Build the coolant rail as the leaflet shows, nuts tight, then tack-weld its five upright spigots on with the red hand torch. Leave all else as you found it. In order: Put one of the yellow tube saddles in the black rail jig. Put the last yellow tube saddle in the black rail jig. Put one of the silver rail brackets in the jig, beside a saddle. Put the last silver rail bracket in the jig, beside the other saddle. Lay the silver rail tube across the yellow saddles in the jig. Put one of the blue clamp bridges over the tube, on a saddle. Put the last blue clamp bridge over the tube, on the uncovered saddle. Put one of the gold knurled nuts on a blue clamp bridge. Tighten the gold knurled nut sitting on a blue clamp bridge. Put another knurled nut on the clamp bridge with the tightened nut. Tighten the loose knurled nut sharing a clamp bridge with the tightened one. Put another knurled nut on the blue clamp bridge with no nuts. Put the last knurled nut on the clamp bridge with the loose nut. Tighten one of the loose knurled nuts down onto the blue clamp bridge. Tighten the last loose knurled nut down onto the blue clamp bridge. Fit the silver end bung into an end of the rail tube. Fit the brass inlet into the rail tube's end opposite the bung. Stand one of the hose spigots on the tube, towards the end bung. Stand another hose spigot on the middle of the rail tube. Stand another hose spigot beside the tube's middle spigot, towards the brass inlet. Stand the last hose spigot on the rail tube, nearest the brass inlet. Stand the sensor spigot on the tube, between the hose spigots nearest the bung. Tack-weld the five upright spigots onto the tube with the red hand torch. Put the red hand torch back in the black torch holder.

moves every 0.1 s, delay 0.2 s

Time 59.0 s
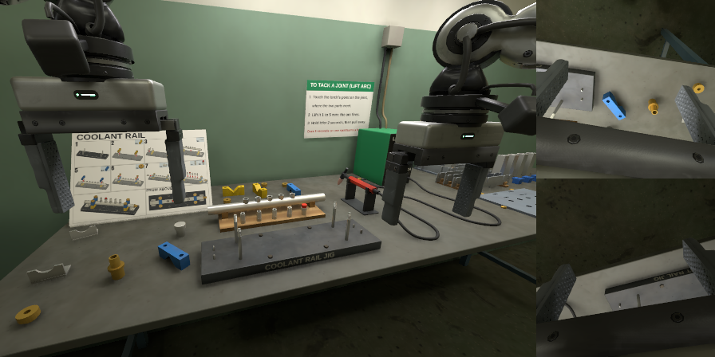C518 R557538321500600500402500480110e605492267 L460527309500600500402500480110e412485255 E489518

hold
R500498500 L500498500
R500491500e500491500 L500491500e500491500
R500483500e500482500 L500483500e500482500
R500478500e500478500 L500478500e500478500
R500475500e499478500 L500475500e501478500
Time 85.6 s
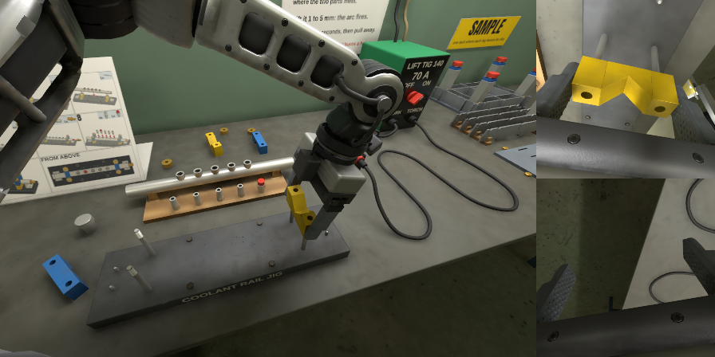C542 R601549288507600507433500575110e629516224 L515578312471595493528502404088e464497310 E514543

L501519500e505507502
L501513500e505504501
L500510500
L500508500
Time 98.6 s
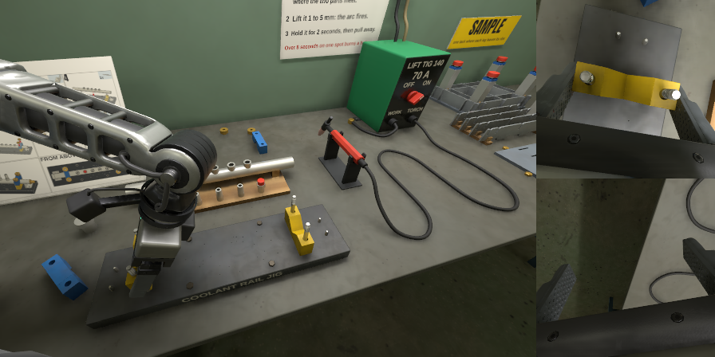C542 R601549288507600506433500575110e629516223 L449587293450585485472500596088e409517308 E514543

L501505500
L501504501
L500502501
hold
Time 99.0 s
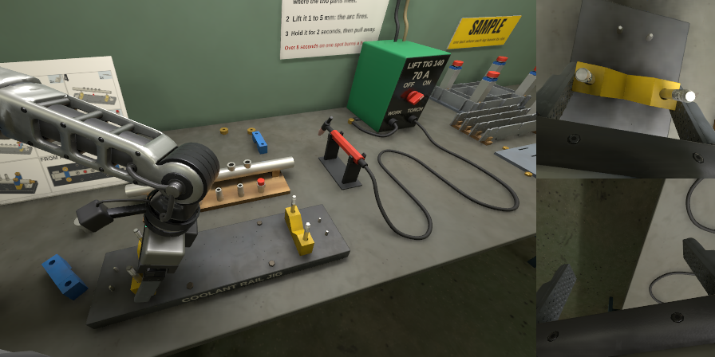C542 R601549288507600507433500575110e629516223 L449591293450585485472500596088e410520309 E514542

hold
L501501500500500500511
hold
hold
hold
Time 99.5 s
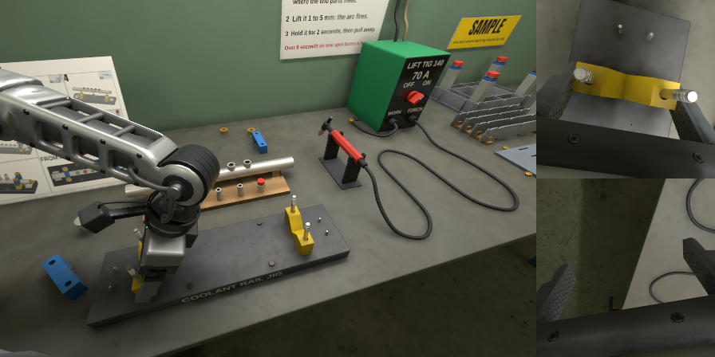C542 R601549288507600507433500575110e629516223 L449592293450585485472500596090e410520309 E514542

hold
hold
L502491501
L504480501
L505467501
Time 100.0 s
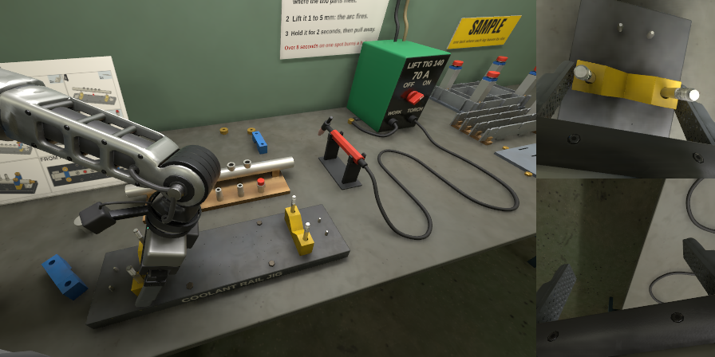C542 R601549288507600506433500575110e628516223 L449592293450585485472500596099e410520309 E514542

L504456502e498476492
L501448502501499500500e493474488
L496445504501496499479e486477482
L484453515503489497500e472489474
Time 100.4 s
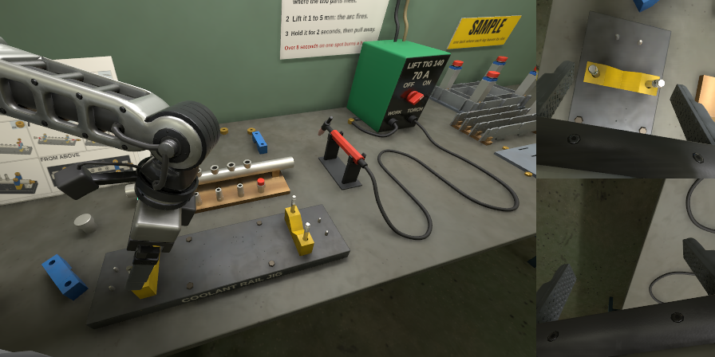C542 R601549288507600507433500575110e628516223 L451575294450585486472500596099e409513307 E514543

L472466526507482495500e462503468
L463483534509476493500e460511464
L460498538510473492500e464515464
L462514536509475493500
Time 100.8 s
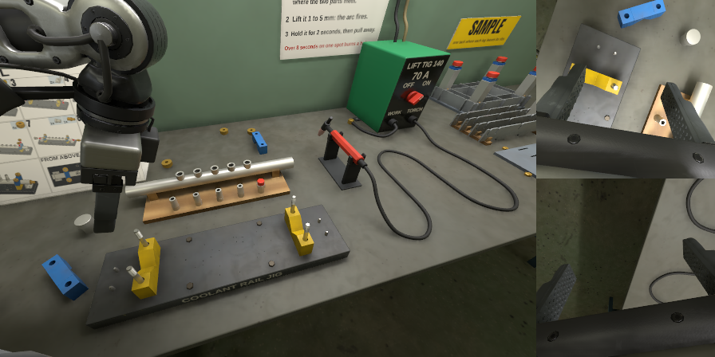C542 R601549288507600507433500575110e628516223 L445558300457589484458496590078e398508296 E514542

L467527532508479494500
L478536521506486497500
L489538510503493499500
L496532504
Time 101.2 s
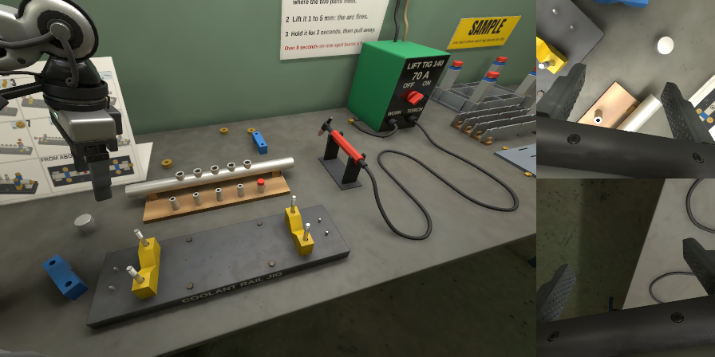C542 R601549288507600507433500575110e629516223 L428565317475595483425492566078e385517283 E514542

L499522501
L500511500501500500500
L500504500
hold
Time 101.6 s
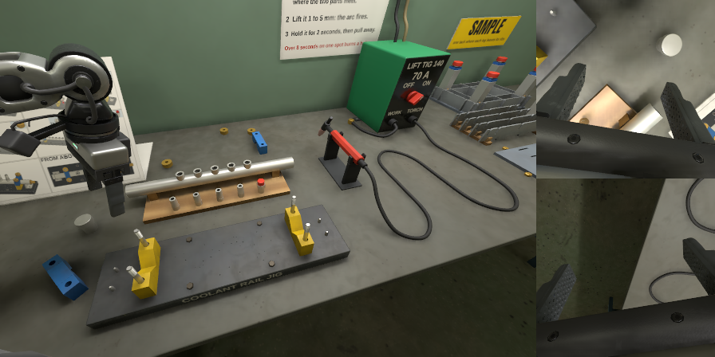C542 R601549288507600507433500575110e629516223 L426576318476596484423492563078e383522282 E514542

hold
B500500501
B500500508
B500500520
L499500500 B500500535
